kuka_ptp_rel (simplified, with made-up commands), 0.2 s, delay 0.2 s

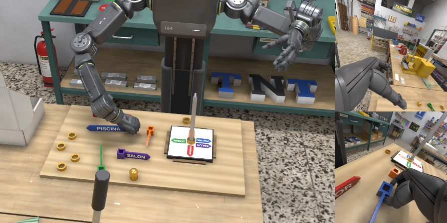R joints 54 41 -77 74 109 -70 -69, 457 -172 40, -27 -2 -96, -5 100 0, 13, tips 13 21 104, 15 56 105, 5 36 60, -8 34 54, -18 33 49. L joints 53 66 -15 103 89 -68 63, 545 301 496, 24 -80 -55, -96 -28 0, 81, tips 13 10 103, 18 -89 104, 3 -89 105, -11 -90 102, -24 -88 86. Torso joints 850. Base. Camera 1658 74 1154, -77 -6 -64, -11 99 3

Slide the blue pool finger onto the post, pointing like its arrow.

R: PTP_REL {A1 0.15, A2 3.31, A3 0.87, A4 5.33, A5 -0.61, A6 2.91, A7 6.69}
R: GRIP(0.0)
R: SET_thumb({thumb_x 1.6, thumb_y -0.5, thumb_z 0.0})
R: SET_index({index_x 0.6, index_y -0.2, index_z -0.9})
R: SET_middle({middle_x 0.0, middle_y 0.0, middle_z -1.5})
R: SET_ring({ring_x 0.1, ring_y -0.1, ring_z -1.4})
R: SET_little({little_x -0.9, little_y 0.0, little_z -0.7})
